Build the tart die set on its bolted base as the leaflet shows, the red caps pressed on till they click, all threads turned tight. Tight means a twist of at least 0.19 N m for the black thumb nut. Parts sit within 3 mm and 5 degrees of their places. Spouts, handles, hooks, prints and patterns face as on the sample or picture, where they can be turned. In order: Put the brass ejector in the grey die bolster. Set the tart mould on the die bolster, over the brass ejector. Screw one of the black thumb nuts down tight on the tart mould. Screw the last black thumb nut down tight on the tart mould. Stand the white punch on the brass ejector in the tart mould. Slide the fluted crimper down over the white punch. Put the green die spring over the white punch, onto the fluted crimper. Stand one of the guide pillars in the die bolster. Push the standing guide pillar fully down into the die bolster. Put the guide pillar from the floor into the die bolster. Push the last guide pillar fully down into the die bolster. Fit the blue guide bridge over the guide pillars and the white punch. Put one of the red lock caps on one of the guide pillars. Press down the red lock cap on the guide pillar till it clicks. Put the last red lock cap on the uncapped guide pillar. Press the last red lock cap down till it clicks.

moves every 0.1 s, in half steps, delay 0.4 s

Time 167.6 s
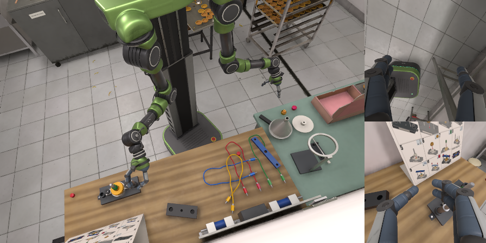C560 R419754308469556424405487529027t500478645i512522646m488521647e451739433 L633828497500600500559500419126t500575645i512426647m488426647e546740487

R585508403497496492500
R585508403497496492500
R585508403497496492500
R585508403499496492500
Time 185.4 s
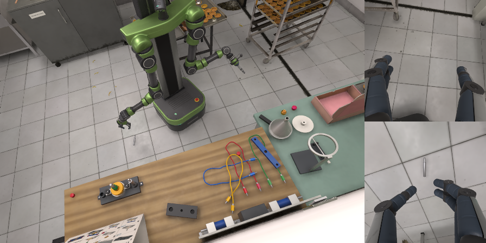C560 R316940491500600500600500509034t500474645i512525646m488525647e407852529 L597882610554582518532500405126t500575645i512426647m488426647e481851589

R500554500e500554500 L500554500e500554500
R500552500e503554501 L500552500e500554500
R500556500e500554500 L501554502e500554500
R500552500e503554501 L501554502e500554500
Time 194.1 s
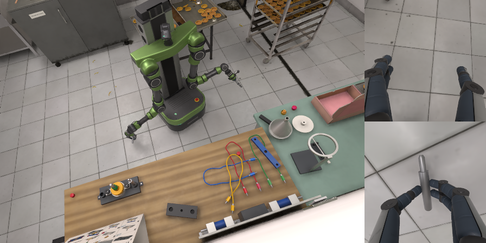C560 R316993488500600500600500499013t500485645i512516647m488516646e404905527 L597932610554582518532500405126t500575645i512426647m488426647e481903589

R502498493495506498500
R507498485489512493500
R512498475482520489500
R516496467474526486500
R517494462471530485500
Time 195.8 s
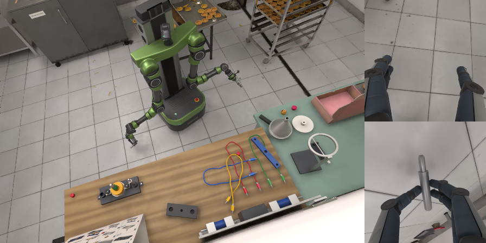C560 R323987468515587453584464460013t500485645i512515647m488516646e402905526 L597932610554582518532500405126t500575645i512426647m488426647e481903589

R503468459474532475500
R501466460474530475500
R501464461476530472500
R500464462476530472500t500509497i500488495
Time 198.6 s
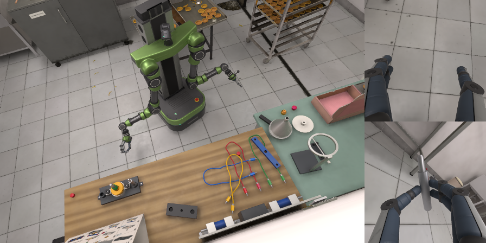C560 R321941431489514402438422496013t500484645i512514646m488515646e393903522 L597932610554582518532500405126t500575645i512426647m488426647e481903589

R504448492486502454500
R506448494488500453500
R507448495488498453500
R508446499489496455500
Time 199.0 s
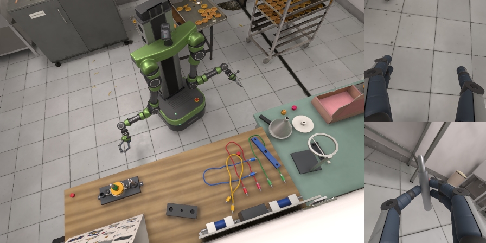C560 R321933429487509401420440505013t500484645i512514646m488515646e391903521 L597932610554582518532500405126t500575645i512426647m488426647e481903589

R511444501489494455500
R511444502489492455500
R514444504489490457500
R512450504491490463500
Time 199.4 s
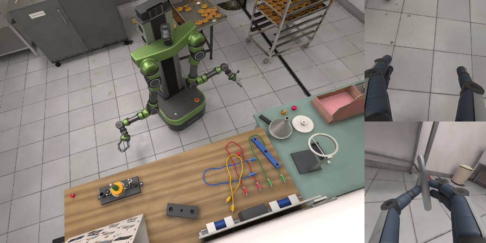C560 R322924428488506401407464509013t500484645i512514646m488515646e390903521 L597932610554582518532500405126t500575645i512426647m488426647e481903589

R510460505492492471500
R506476504494494483500
R503488503
hold
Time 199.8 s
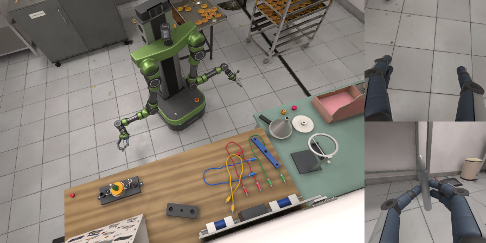C560 R324915428494502400401489506013t500484645i512514646m488516646e388902520 L597932610554582518532500405126t500575645i512426647m488426647e481903589

hold
R500498500500500500500
hold
R500496500 L500500500
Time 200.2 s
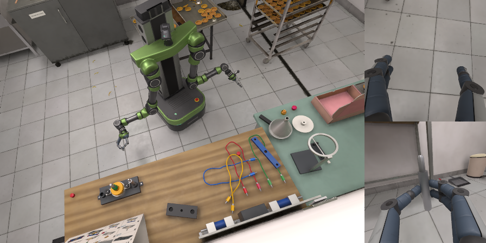C560 R325911428497500400400499503013t500484645i512514646m488516646e387902520 L597932610554582518532500405126t500575645i512426647m488426647e481903589

R501490502e500494500 L500494500e500494500
R501484502e500486500 L500488500e500486500
R501476502e500478500 L500478500e500476500
R500468500e500470500 L500472500e500468500
R500460500e500462500 L500462500e500460500
R500452500e500454500 L501454502e500454500
R500444500e500450500 L501446502e500448500
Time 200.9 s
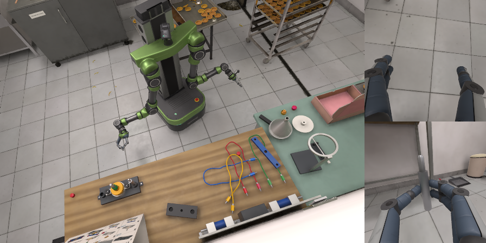C560 R325910429497500400400500503013t500484645i512514646m488516646e387901520 L597930609554582518532500405126t500575645i512426647m488426647e481903589

R501436502e500446500 L501440502e502446499
R501432502e503446501 L500436500e503446501
R503434501e503446501 L500438500e502446499
R502440499e500446500 L500444500e500446500
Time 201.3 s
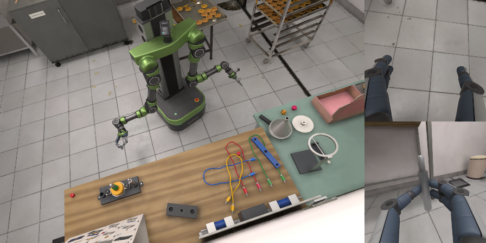C560 R325904428497500400400500503013t500484645i512514646m488516646e387895520 L597924609554582518532500405126t500575645i512426647m488426647e481897589

R500444500e500446500 L501448502e500446500
R500446500e500446500 L501448502e500446500
R501444502e500446500 L501448502e500446500
R501442502e500446500 L500446500e500446500
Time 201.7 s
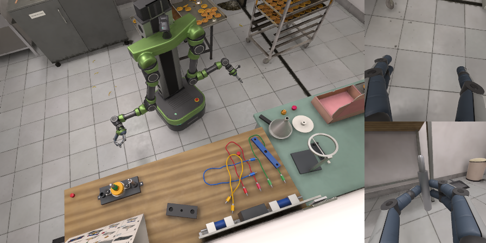C560 R325893429497500400400499503013t500484645i512514646m488516646e387886520 L597913609554582518532500405126t500575645i512426647m488426647e481888589

R501444502e500446500 L500448500e500446500
R500444500e500446500 L500446500e500446500
R500446500e500446500 L500448500e500446500
R500442500e500446500 L501446502e500446500
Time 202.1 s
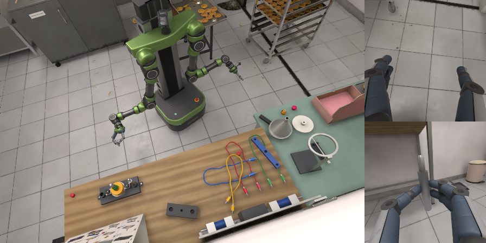C560 R325884428497500400400500503013t500484645i512514646m488516646e387877520 L597904610554582518532500405126t500575645i512426647m488426647e482879589

R501444502e500446500 L501446502e500446500
R501444502e500446500 L501448502e500446500
R501446502e500446500 L500448500e500446500
R500444500e500446500 L500446500e500446500
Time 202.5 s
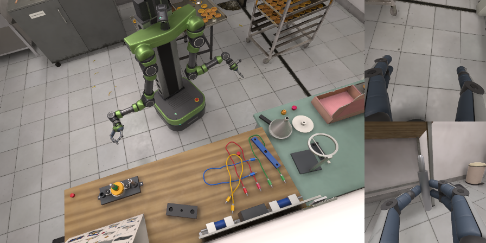C560 R325875428497500400400500503013t500484645i512514646m488516646e387868520 L597895609554582518532500405126t500575645i512426647m488426647e481870589

R500442500e500446500 L500446500e500446500
R500444500e500446500 L501446502e500446500
R501444502e500446500 L501448502e500446500
R501446502e500446500 L501448502e500446500
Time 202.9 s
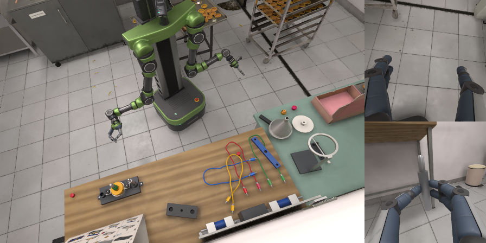C560 R325866428497500400400500503013t500484645i512514646m488516646e387859520 L597886610554582518532500405126t500575645i512426647m488426647e481861589

R501442502e500446500 L500446500e500446500
R501444502e500446500 L500446500e500446500
R501444502e500446500 L500448500e500446500
R501444502e500446500 L501448502e500446500
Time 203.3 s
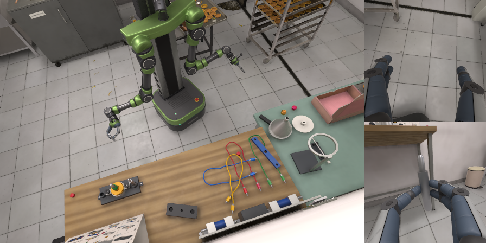C560 R325857428497500400400500503013t500484645i512514646m488516646e387850520 L597877610554582518532500405126t500575645i512426647m488426647e481852589

R500446500e500446500 L501448502e500446500
R500444500e500446500 L501446502e500446500
R500444500t500512496m500495499e500446500 L503446501e500446500
R501442502e500446500 L503446501e500446500
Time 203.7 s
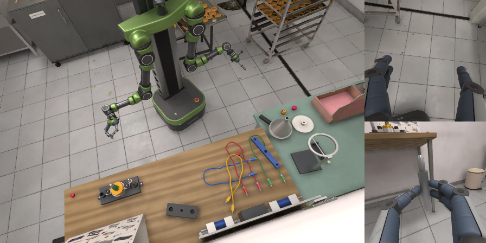C560 R325848428497500400400500503013t500484645i512514646m488516646e387841520 L597868609554582518532500405126t500575645i512426647m488426647e481843589

R501444502e500446500 L500448500e500446500
R501444502e500446500 L500448500e500446500
R501444502e500446500 L500448500e500446500
R501444502e500446500 L501446502e500446500
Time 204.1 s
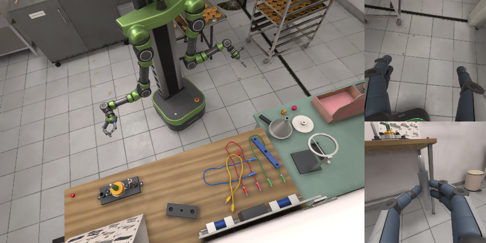C560 R325839428497500400400500503013t500485645i512515646m488516646e387832520 L597859610554582518532500405126t500575645i512426647m488426647e481834589

R503442501e500446500 L501446502e500446500
R503444501e500446500 L501446502e500446500
R500444500e500446500 L501446502e500446500
R500446500t500510496m500493498e500446500 L501448502e500446500
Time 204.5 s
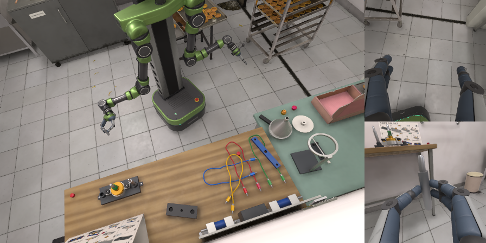C560 R325830428497500400400500503013t500485645i512515646m488516646e387823520 L597850609554582518532500405126t500575645i512426647m488426647e481825589

R500448500e500446500 L501450502e500446500
R501452502e500446500 L500456500e497446499
R501460502e498450501 L500464500e497450499
R501468502e498460501 L500472500e497460499
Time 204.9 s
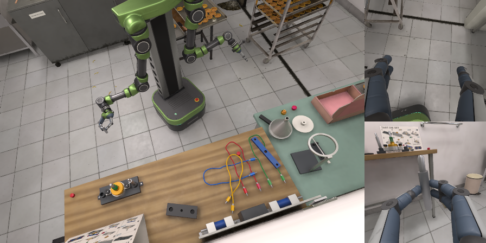C560 R325821428497500400400500503013t500485645i512515646m488516646e388814520 L597841609554582518532500405126t500575645i512426647m488426647e481816589

R501476502e500474500 L501480502e500474500
R501484502 L501486502
hold
hold
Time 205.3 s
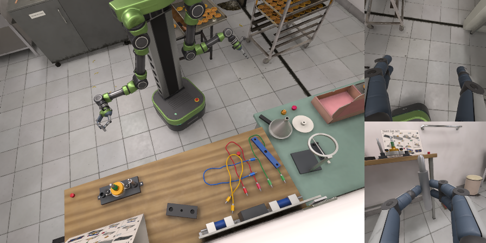C560 R325814428497500400400500503013t500485645i512515646m488516646e387806520 L597834609554582518532500405126t500575645i512426647m488426647e481807589

hold
hold
hold
R501490502e500492500 L501494502e500494500
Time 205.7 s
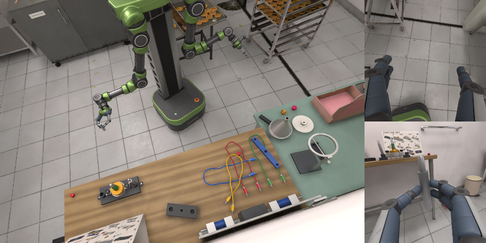C560 R325812428497500400400500503013t500485645i512515646m488516646e387802520 L597832609554582518532500405126t500575645i512426647m488426647e481804589

R501482502e500484500 L501486502e500484500
R501470502e500472500 L501474502e500472500
R501458502e500460500 L503462501e500460500
R501448502e500452500 L502450499e500452500
R500438500e500448500 L500440500e503448501
R500434500e500448500 L501438502e503448501
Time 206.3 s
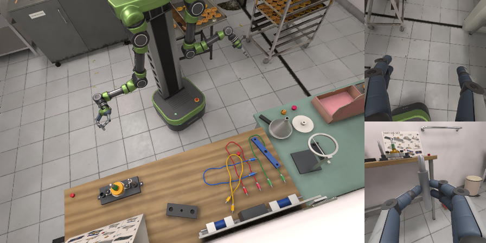C560 R325810428497500400400500503013t500485645i512515646m488516646e387801520 L597831610554582518532500405126t500575645i512426647m488426647e481803589

R500434500e500448500 L501438502e503448501
R501438502e500448500 L501442502e502448499
R503446501e500448500 L501448502e500448500
R503446501e500448500 L501450502e500448500
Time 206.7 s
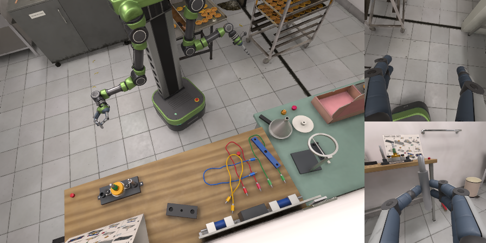C560 R325802428497500400400500503013t500485645i512515646m488516646e387794520 L597822609554582518532500405126t500575645i512426647m488426647e481796589

R501448502e500448500 L501452502e500448500
R501444502e500448500 L501448502e500448500
R501446502e500448500 L501448502e500448500
R501446502e500448500 L501448502e500448500
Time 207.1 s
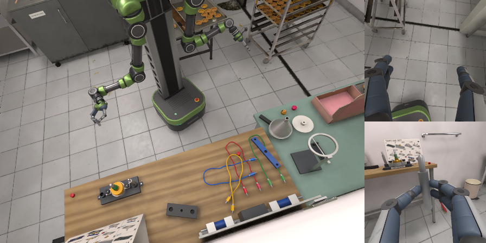C560 R325792428497500400400499503013t500485645i512515646m488516646e387786520 L597812609554582518532500405126t500575645i512426647m488426647e482787589

R501448502e500448500 L501450502e500448500
R501444502e500448500 L501448502e500448500
R501444502e500448500 L500448500e500448500
R501446502e500448500 L500450500e500448500
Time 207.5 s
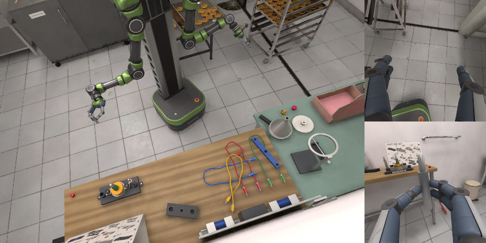C560 R325783428497500400400500503013t500485645i512515646m488516646e387777520 L597804609554582518532500405126t500575645i512426647m488426647e481778589

R501446502e500448500 L501448502e500448500
R501448502e500448500 L501450502e500448500
R501446502e500448500 L503448501e500448500
R501446502e500448500 L503450501e500448500
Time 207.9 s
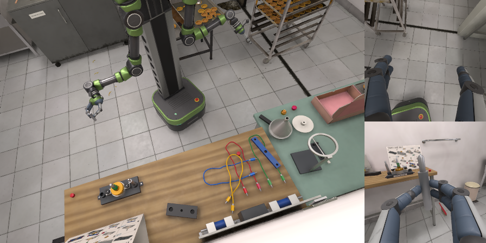C560 R325775428497500400400500503013t500485645i512515646m488516646e387768520 L597795609554582518532500405126t500575645i512426647m488426647e482770589

R501446502e500448500 L501450502e500448500
R501444502e500448500 L501448502e500448500
R501446502e500448500 L501448502e500448500
R501444502e500448500 L501448502e500448500
